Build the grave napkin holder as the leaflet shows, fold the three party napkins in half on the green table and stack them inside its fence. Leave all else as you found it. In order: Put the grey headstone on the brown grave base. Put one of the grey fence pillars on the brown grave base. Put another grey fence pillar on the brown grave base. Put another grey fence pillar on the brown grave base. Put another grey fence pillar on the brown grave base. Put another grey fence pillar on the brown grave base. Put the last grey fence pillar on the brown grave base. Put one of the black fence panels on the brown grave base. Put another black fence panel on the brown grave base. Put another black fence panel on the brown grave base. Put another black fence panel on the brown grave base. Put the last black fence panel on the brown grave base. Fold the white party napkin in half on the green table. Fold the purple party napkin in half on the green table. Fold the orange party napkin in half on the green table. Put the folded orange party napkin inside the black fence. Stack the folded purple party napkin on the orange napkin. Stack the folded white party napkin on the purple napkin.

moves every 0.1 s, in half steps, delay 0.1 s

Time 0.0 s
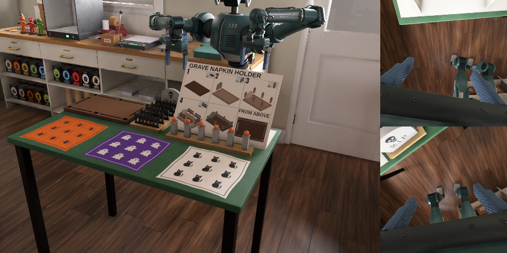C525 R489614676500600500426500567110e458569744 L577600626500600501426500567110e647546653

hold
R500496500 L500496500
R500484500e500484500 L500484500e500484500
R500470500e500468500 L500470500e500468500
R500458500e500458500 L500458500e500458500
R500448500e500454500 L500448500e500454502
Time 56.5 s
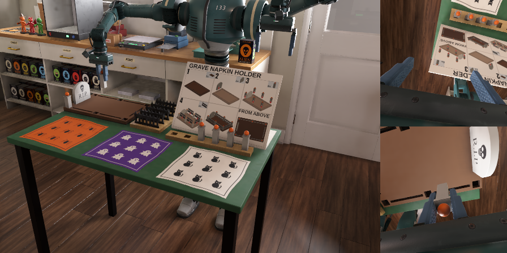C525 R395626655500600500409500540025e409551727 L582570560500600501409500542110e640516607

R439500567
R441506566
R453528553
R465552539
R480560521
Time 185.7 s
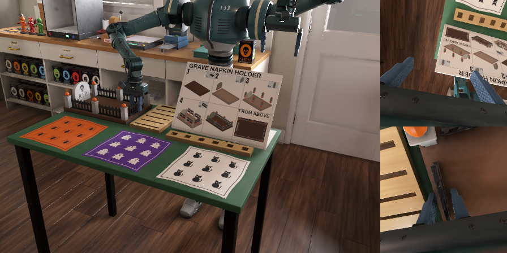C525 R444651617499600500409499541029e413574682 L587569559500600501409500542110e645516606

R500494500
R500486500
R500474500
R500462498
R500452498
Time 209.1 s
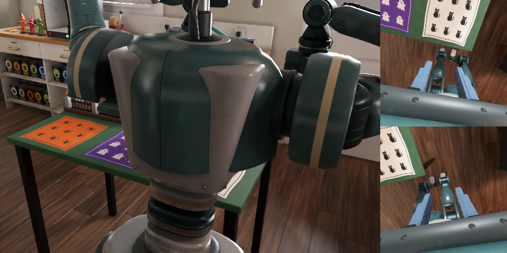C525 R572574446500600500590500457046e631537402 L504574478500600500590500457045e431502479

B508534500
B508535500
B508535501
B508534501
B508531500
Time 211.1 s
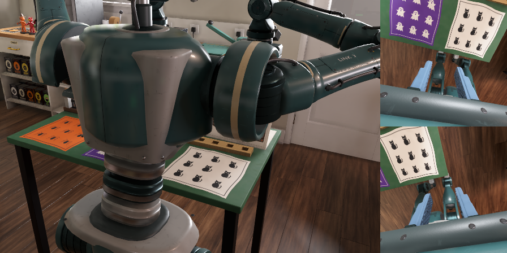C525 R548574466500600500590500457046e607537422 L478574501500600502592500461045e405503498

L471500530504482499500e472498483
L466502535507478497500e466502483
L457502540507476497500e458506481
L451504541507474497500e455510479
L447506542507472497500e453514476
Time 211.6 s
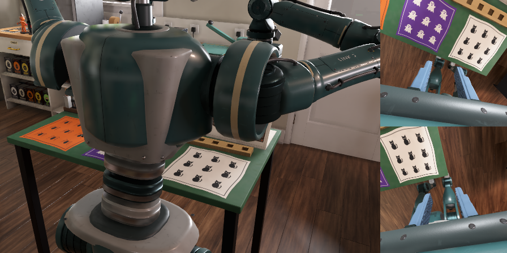C525 R548574466500600500590500457046e607537422 L468575510502600507598499481045e395504493

L443508542507468495500e449518474
L439512539505466495500e446522471
L436518534503466492500e446528471
L437524529503466492500e444536471
L439530525502466490500e446542471
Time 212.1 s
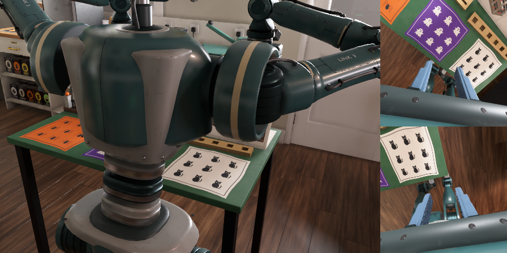C525 R548574466500600500590500457046e607537422 L452579520505599512599493511045e380512486

L444538520500468490500e449550474
L451544513496470489500e453556478
L461552504494470487500e456564481
L472558500494472487500e460570484
L485562494492478487500e469574489
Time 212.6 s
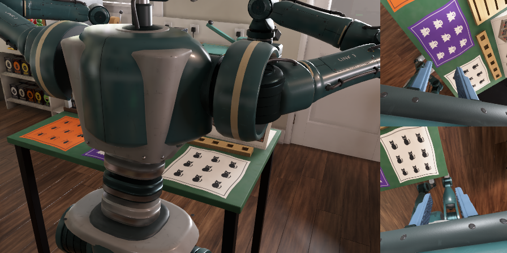C525 R548574466500600500590500457046e607537422 L440592522514598511590483539045e367528480

L496564487492484489500e480578497
L504566485493492493500e484584501
L515566482493502495500e494586511
L528564478494508497500e503582517
L538562476496512497500e514576525
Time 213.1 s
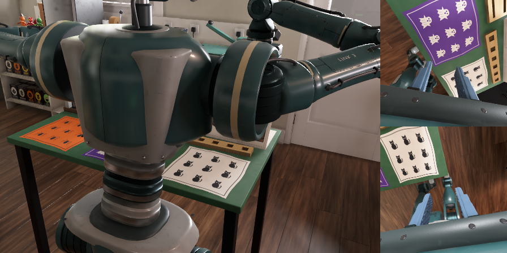C525 R548574466500600500590500457046e607537422 L443609518521598505587479544045e364551481

L549556473498516498500e522572528
L561548473500520498500e535568538
L564544470502522500500e542560541
L567536470504524503500e547552546
L567530470506526503500e551544547
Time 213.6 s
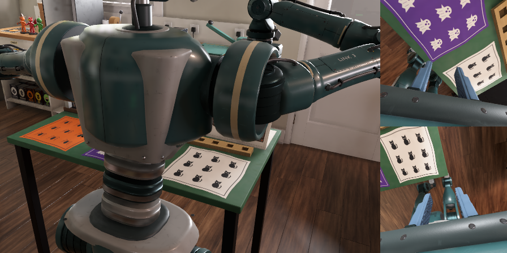C525 R548574466500600500590500457046e607537422 L459622510522598501594478527045e374568491

L565524470510528504500e555532547
L561520471512530504500e558522546
L557516473514530504500e560510546
L550512476515530506500e560506544
L546508479517528507500e561502540
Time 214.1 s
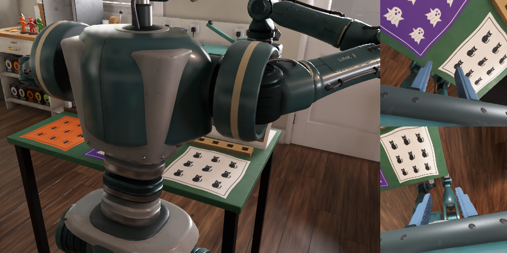C525 R548574466500600500590500457046e607537422 L475627503519598507598481498045e390574504

L539506482517526507500e557494537
L535504485519526507500e553488535
L528504488519524507500e550486530
L524502492517522507500e545484525
L519502493515520504500e541480521
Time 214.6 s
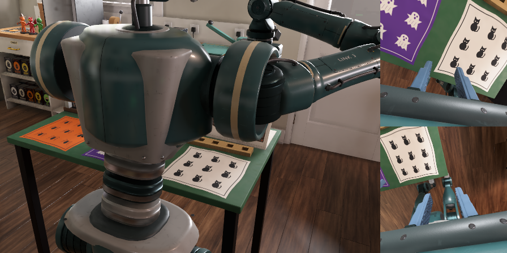C525 R548574466500600500590500457046e607537422 L484628499515597520596491472045e404571513

L515500494515516504500e536482518
L512500498514514504500e532486513
L510500500512512504500e526484512
L506500501510510504500e521490507
L504498501506506503500
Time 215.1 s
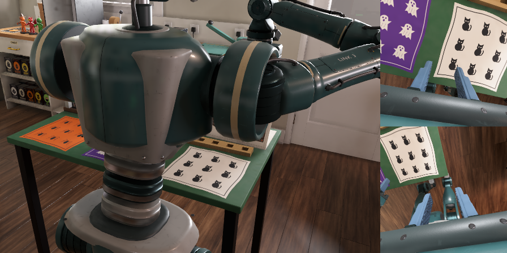C525 R548574466500600500590500457046e607537422 L487628499515594530591498459045e412567517

L504498501504504503500e512496504
L502500500e508494503
hold
hold
hold
R498506500502500500495 L500502498500500500496
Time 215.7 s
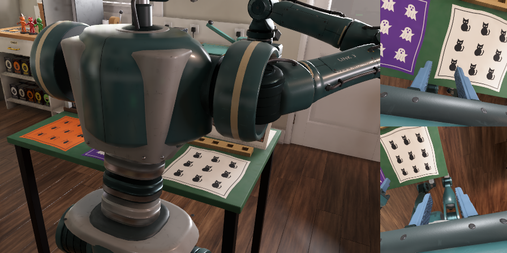C525 R548574466500600500590500457046e607537422 L487628499514594531591500458045e414566517

R496516499502500498500 L500504498502500498500
R494532501507500497500 L499508496
R489546502509500495500 L499512494504500499500
R486562502513500494500 L499518492507500497500
R483576503515500492500 L500522490507500497500
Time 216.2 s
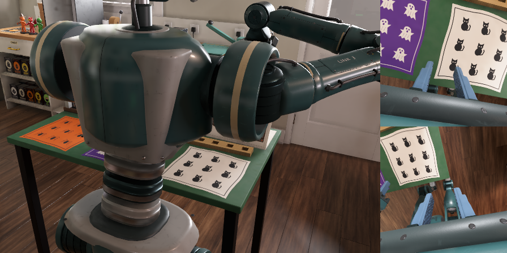C525 R546582466503600506590500457041e607541423 L487630498516593533591500458041e414568517

R484582501518500491500 L498524489507500497500
R482582501518498491500 L500522490509500497500
R482580501517498493500 L500524490507500497500
R481580503517500493500e490540523 L500522490507500495500e502512498
R481580503517500493500e486542526 L498524489507500495500e507518495
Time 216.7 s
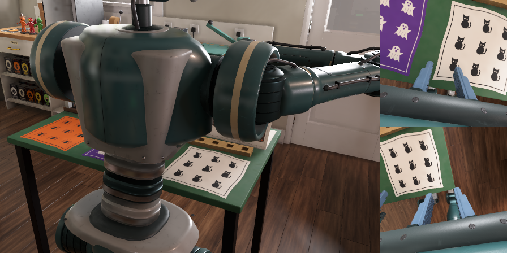C525 R542604467510597522590500457041e606552428 L487637495518590539591500458041e416574516

R482580501518500491500 L498524488509500497500
R484580501518500491500 L498524489509500497500
R484578501517500493500 L500522490507500497500
R482580501517498493500 L500522490507500497500
R481580503518498491500e470558524 L500522490509500495500
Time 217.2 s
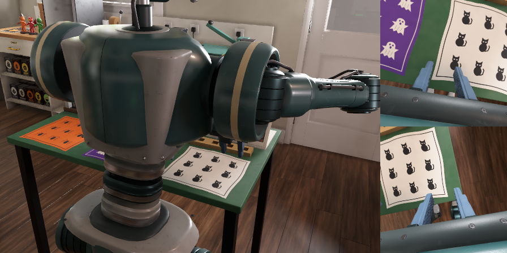C525 R537626467517592536590500457041e600568434 L487643492521587545591500458041e419580514

R481580503518500491500e466560521 L498524489509500495500
R481576503517500493500e465558515 L498522489507502497500
R486566500515498494500 L500518490504502499500
R490550500511498494500 L499514492504500499500
R492534501507500495500 L499510496
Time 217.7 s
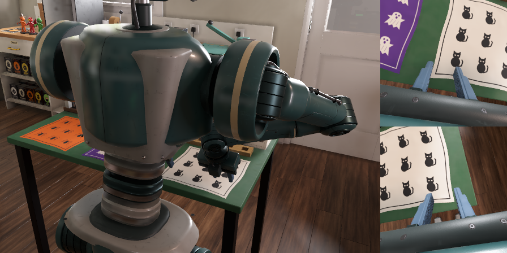C525 R532646468523584550591500458041e591582438 L487648489524583551590500457041e420585512

R496520501504500499500 L500506498502500498500
R498508502502500500500
hold
hold
hold
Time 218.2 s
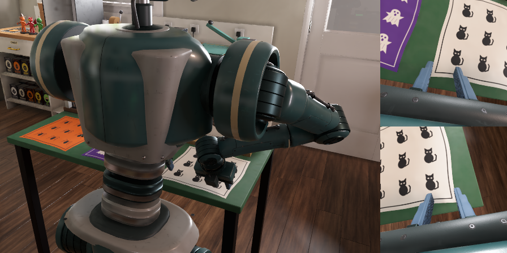C525 R531649468525582552591500457041e590584438 L486649489525582552590500457041e421586511

R500502500 L500502500
R500506502 L500506500
R502510502 L500512502
R501512504 L502516502
R501514504 L504518503
R499516504e495502505 L504518503
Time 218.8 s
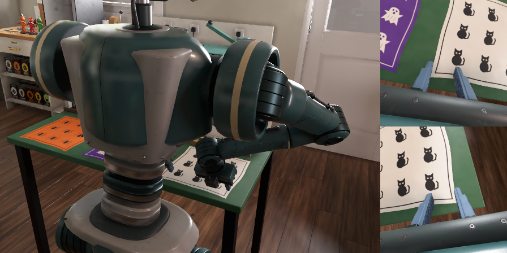C525 R531652469525582552590500457041e590585438 L487652489525582552590500457041e421587511

R499516504 L502518502
R499516504 L500518502
R500516502 L500518502e506502499
R500514500 L502516500
R500510500 L502512500
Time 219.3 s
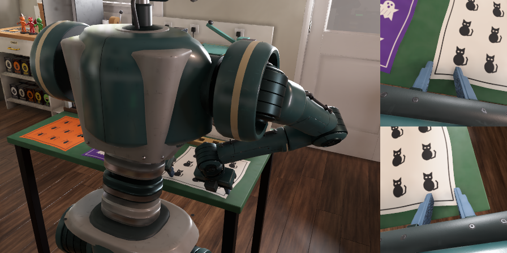C525 R531656470525582552590500457041e589586438 L487657489525582552590500457041e422588510

R500508500 L500508500
L500508500
hold
hold
R498506500498500500495 L500506500498500502495
R496504501498500500490 L502504498498500502490
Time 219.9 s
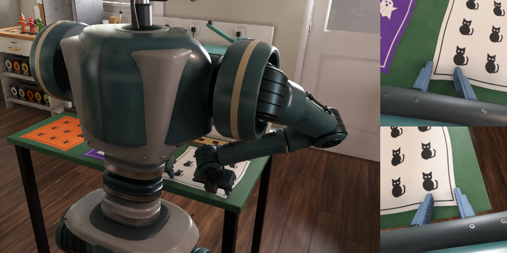C525 R531656470524581553590500457038e588587438 L487657489525582552590499457036e421589510

L502504498
R498504502498500500495 L504504499500500502495
L505504497
R496504501500500502495 L504504499498500500495
L505504497
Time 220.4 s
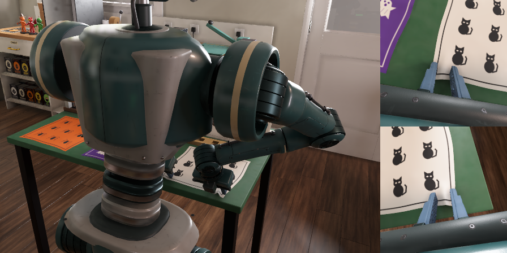C525 R530656470524582552590500457021e588587438 L488658489525582552590500457021e423589510

R496504501498500500495 L504504499500500500495
R493504503
R495504503500500500496 L504504499498500500496
R496504501
R496504501500500502494 L504504499500500502494
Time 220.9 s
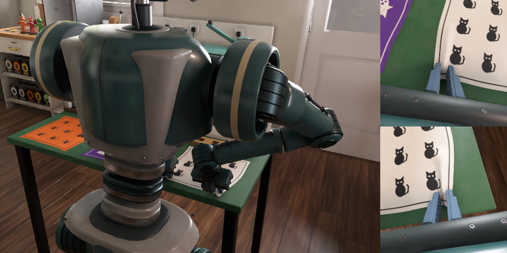C525 R529656471525582552590500457013e587588439 L489658489525582552590500457013e423590510

R493504503498500502494 L507504497500500502494
R495504503498500500500 L507504497
R496504501500500500495 L505504497498500500495
hold
hold
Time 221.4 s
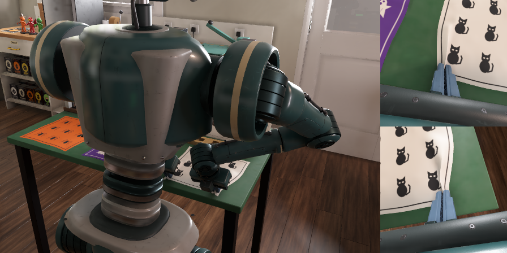C525 R528656471525582552590500457002e586588440 L490657488524582552591500458002e425590510

hold
R499498504498498502500 L502498500
R499490506495498503500 L504490503496500499500
R504474511495500503500e511474508 L507474509494500501500
R508462513493500503500 L508462513493500503500
R511460518491500505500 L509460520491500505500e499464518
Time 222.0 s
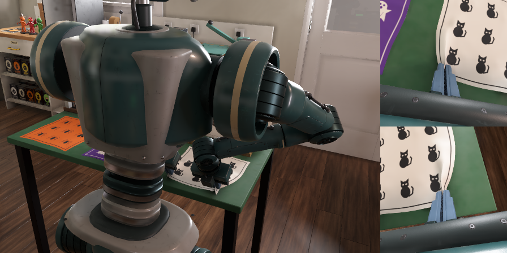C525 R529652473523584550591500458002e587586440 L491654489524584549590499457002e424589511

R513464522487500506500 L510462524487500506500e497460520
R512468526485500508500 L512466526485500508500e495460517
R514470528482500509500 L514470527482500509500e494464515
R515474531480500509500 L513474530480500509500e496462514
R515476531480500509500 L515476531480500509500
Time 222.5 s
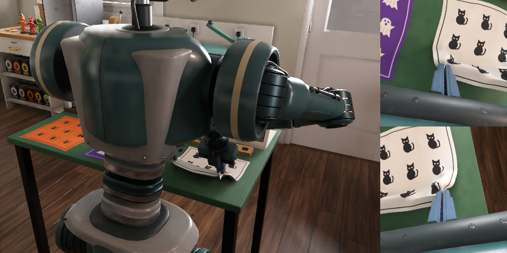C525 R532643480516592536591500458002e594573441 L495644497517592536590500457002e423577516

R515478533480500509500 L515478531478500509500
R515482533478500511500 L515480531478500509500
R515486533478500511500 L515484531478500511500
R517490531478500511500 L515490531478500511500
R515492531478500511500 L515492531476500510500
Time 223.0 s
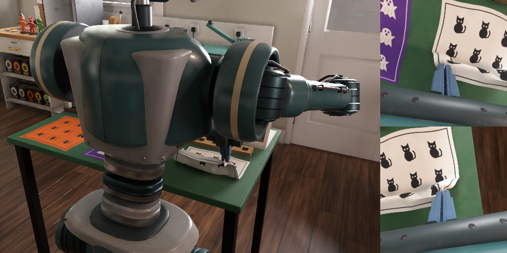C525 R537638489507598517591500458002e595567441 L499639505508598517590500457002e424570518

R515494531476500510500 L515494531476500510500
R516498529476500510500 L516496529478500511500
R516500529478500511500 L514500528478500511500
R515504531478502511500 L514504528478500511500
R513508530478500511500e476500527 L513508530478500511500
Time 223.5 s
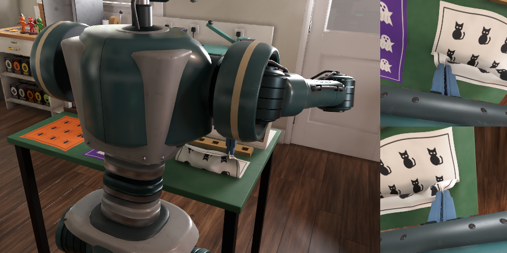C525 R541637497497600495591500458002e592567445 L503639514498600495590500457002e430569519

R514512528478500511500e474502526 L515510531476500510500
R514512527478500509500e470512526 L514510528478500511500
R511510520485500508500e475514520 L509510518485500508500
R506506513491500505500 L506506511491500505500
L503502505496500501500
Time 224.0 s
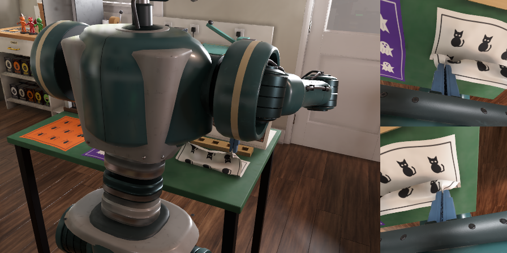C525 R543640503489597478591501458002e585568451 L506641520490597478590500457002e439570518

hold
hold
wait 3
R502500500498500500500
hold
R502500500
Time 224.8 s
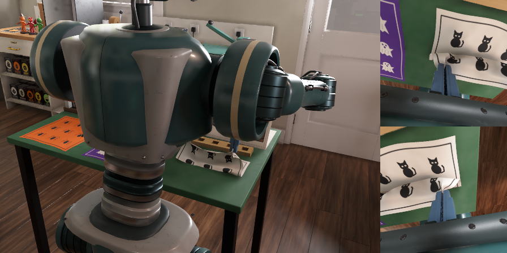C525 R544640503489597477591500458002e585569452 L506641520490597478590499457002e439571518

hold
hold
hold
R502502502 L501502504498500502500
R503506505498500502500 L503504509496500501500
R504510511493500503500 L506508513493500503500
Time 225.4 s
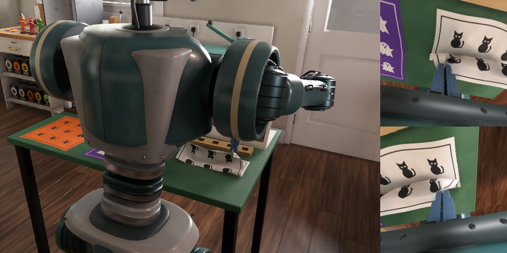C525 R544640504489597477591500458002e584569452 L506641521490597476590499457002e440571518

R507512517491500505500 L507512517491500505500
R509514520491500505500 L509514518491500507500
R509514520491500505500 L509514518491500507500
R507516517491502503500 L507516517491500505500
R508518515491502503500 L505518517491500505500
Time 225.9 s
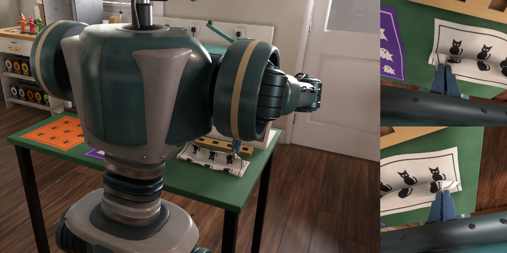C525 R546644509485594469590500457002e576572457 L509645525485593468590500457002e450573515

R508520515491500505500 L506520515491500505500
R508518513491500505500 L508520513491500505500
R505514509493500503500 L507514509493500503500
R503508505 L501508504
R502504502 L500504502
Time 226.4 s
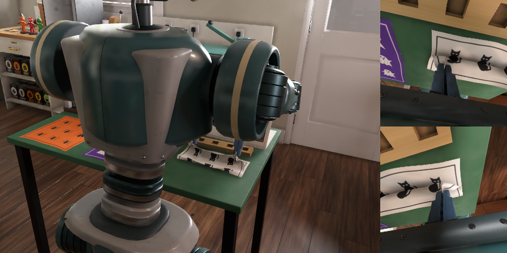C525 R548648511482591462590501457002e566575461 L510649528482591462591500458002e459576512

L500502500500500500500
hold
hold
R506500503498500500538 L499500506500500500538
R511500506 L496500512
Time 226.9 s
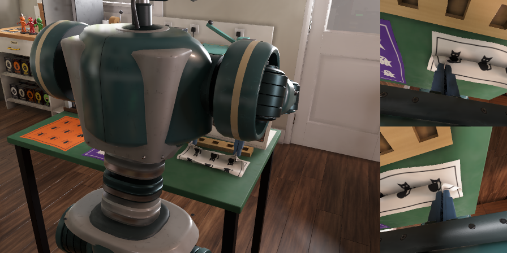C525 R548648512482591462590500457002e566575461 L510649528482591462591500457002e459576512

R511498506 L496498514
R512496504 L496496512
hold
hold
L500500502
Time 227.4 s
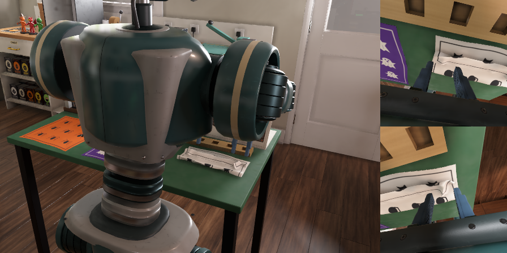C525 R550648513482591462590500457040e564575462 L509649531482591462590500457040e460575511

hold
hold
R497500495502500498510 L499500496502500498510
R493502491506500499500 L498502488505500497500
R489502482511500496500 L494502477509500495500
R482504473513500494500 L491504468513500494500e444492524
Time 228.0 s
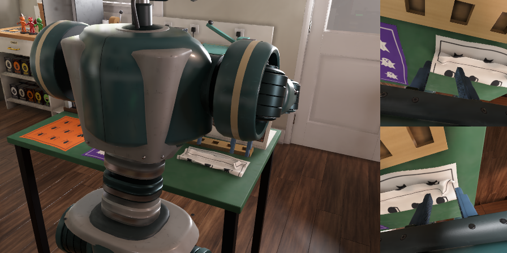C525 R550648511483592465590500457050e571575459 L509649530483592464590500457050e454576513

R481504467513500494500 L489504466515500494500
R479504466513500494500e549486469 L489502464513500492500
R479504468515500492500e541486474 L491504464513500492500
R480506471515500494500 L491506466513500492500
R485516477511500496500 L494516475511500496500
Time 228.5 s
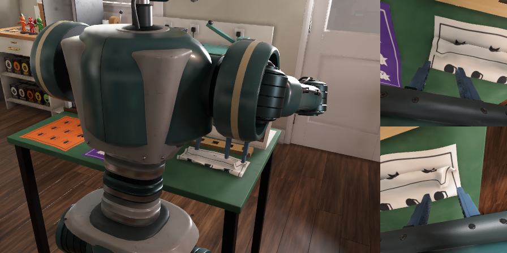C525 R544649503490597478590500457050e584573451 L506650520489597477590500457050e441574517

R490524486 L496526485507500497500
R495524495 L499524492
R498518500500500500500 L498516498
L500508500
L500504500
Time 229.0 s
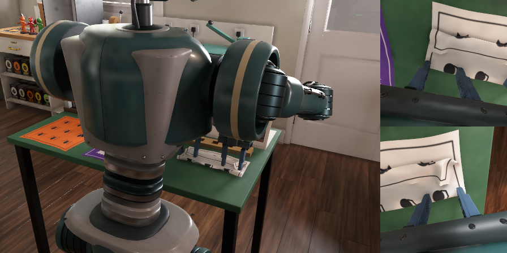C525 R543654500491598481590500457050e584575450 L505655517491598481590500457050e440576516

R500500500
hold
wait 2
R500506500 L500504500
R500512500 L500510500
R500514500 L500516500
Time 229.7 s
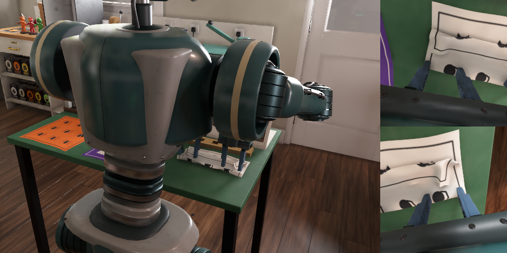C525 R543655500491598481590500457050e583576450 L505656517491598481590500457050e440577516

R500512500 L500514500
R500508500 L500508500
hold
hold
R500498500 L500498500
R500494500 L500494500
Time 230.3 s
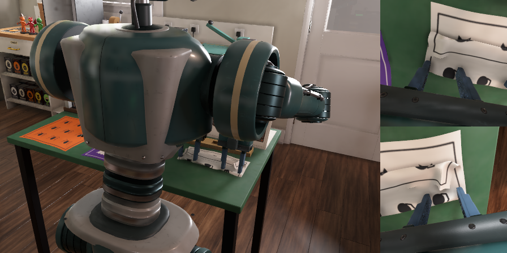C525 R543657500491598481590500457050e583576450 L505658517491598481590500457050e440577516

R503496505 L503494505
R506498511 L506496511
R507498517 L509498518
R511500522 L510500524
R512500524 L512500524
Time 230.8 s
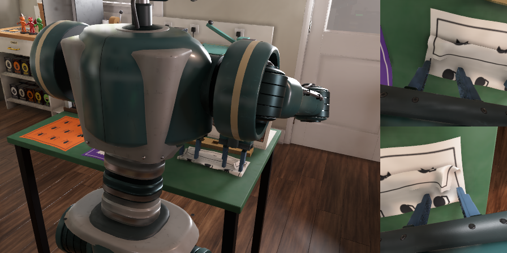C525 R544656503491598481590500457050e581576451 L507657520491598481590500457050e442577515

R512500524 L512500524
R512500526 L510500524
R512500526 L510500526
R510500526 L512498526
R512498524 L512498524
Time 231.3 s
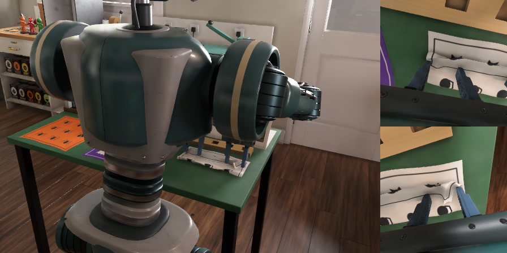C525 R547656510491598481590500457050e577577455 L510657527491598481590500457050e448577514

R512498524 L512498524
R514498527 L512498526
R512498526 L512496526
R510496524 L510496524
R509494520 L511496520
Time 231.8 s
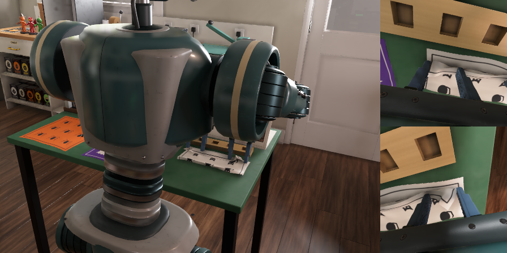C525 R550655517491598481590500457050e570577458 L513656533491598481590500457050e454577513

R507494517 L510494516
R507496509 L505496509
hold
L500500500
hold
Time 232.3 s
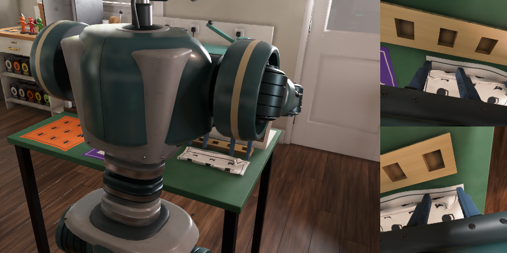C525 R552654520491598481590500457050e568576460 L514655536491598481590500457050e457577512

hold
R498496500500500500490 L500496500500500500490
R496490497 L498490498
R492484489e526482490 L494482489
R485482479 L489482478e469486515
R482488473500500498500 L484488471
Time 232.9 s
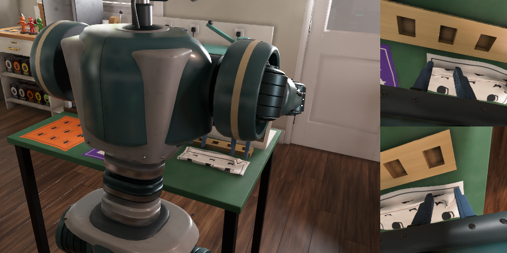C525 R551652518491598481590500457040e573574458 L514653535491598481590500457040e453575514

R477496468 L481496469
R475500468 L481500467
R477502468 L481500465
R477502468 L481502465
R476504470 L483506467
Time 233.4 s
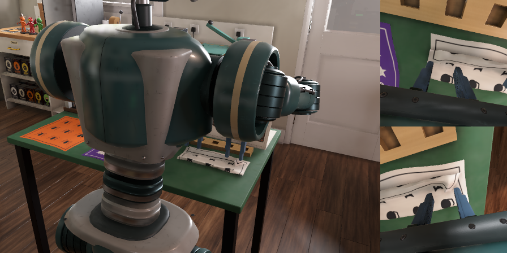C525 R545651509492598482590499457040e579573454 L509652526491598481590500457040e444575516

R485518479 L489518478
R492530489 L494530489
R497528495 L498528498
R500518500 L500518500
hold
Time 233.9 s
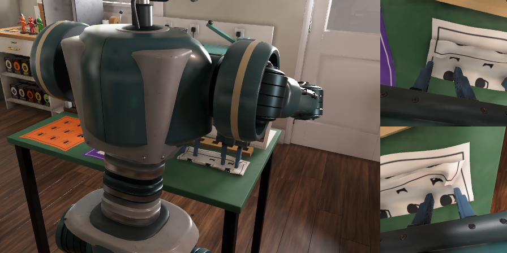C525 R542656506492598481590499457040e579577453 L507657522491598481590500457040e442578515

R500502500
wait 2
R502500502 L502500502
R503500507 L503502507
R504500511 L504502511
R506500515 L506500513
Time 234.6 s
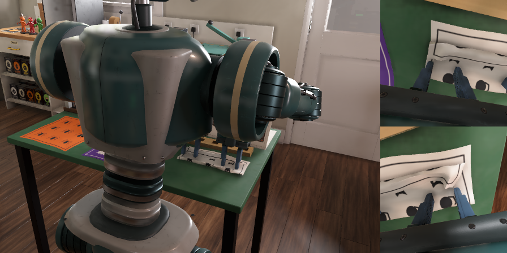C525 R542657507492598482590500457040e578577454 L507658522491598481590500457040e443578515

R507500517 L508500515
R509500520 L509500520500498500500
R511500520 L509500520
R511500522 L509500520
R509500522 L509500520
